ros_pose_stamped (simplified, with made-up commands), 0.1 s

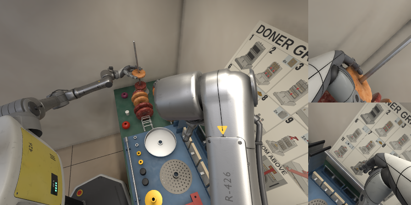R 620 -170 511, 0 0 -100, 100 0 0, 104, tips 9 -10 133, 25 112 135, 7 113 135, -11 113 131. L 684 542 218, 72 -67 -17, -68 -73 0, 80, tips 11 -2 134, 24 -84 135, 8 -111 135, -11 -93 131. Base. Camera 400 -318 899, 28 60 -75, 88 -46 -4
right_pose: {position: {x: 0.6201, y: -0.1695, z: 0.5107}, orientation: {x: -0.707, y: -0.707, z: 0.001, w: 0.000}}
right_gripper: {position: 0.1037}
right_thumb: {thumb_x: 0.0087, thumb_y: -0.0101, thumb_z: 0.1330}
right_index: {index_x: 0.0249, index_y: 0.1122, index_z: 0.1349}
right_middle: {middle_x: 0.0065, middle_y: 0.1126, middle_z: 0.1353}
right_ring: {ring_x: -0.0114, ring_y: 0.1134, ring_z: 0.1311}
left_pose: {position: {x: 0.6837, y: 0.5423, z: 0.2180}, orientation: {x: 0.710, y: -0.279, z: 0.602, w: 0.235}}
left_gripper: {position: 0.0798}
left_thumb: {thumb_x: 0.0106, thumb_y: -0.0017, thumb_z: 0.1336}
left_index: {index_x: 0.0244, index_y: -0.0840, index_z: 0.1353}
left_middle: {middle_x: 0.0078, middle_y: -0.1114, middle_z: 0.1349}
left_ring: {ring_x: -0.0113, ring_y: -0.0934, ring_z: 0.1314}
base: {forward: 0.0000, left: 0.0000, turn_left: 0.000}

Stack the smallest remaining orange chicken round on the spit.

right_pose: {position: {x: 0.6199, y: -0.1697, z: 0.5107}, orientation: {x: -0.707, y: -0.707, z: 0.002, w: 0.001}}
right_thumb: {thumb_x: 0.0088, thumb_y: -0.0099, thumb_z: 0.1331}
right_middle: {middle_x: 0.0065, middle_y: 0.1127, middle_z: 0.1354}
right_ring: {ring_x: -0.0111, ring_y: 0.1137, ring_z: 0.1313}
left_pose: {position: {x: 0.6837, y: 0.5424, z: 0.1710}, orientation: {x: 0.718, y: -0.282, z: 0.593, w: 0.232}}
left_gripper: {position: 0.0642}
left_thumb: {thumb_x: 0.0056, thumb_y: -0.0158, thumb_z: 0.1336}
left_index: {index_x: 0.0244, index_y: -0.0842, index_z: 0.1353}
left_middle: {middle_x: 0.0079, middle_y: -0.0975, middle_z: 0.1358}
left_ring: {ring_x: -0.0113, ring_y: -0.0938, ring_z: 0.1314}
base: {forward: -0.0002, left: 0.0000, turn_left: 0.000}
